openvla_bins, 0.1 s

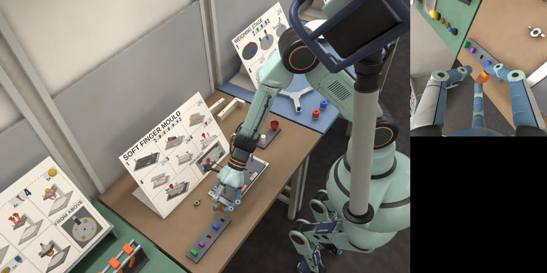R 50 241 1188, -35 92 19, 53 3 85, 30, tips 0 -22 147, 21 11 147, -21 11 147. Base. Camera 1146, -12 -67 -73

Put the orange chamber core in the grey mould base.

131 112 127 128 128 128 49 128 128 128 128 128 128 128 128 128 128 128 128
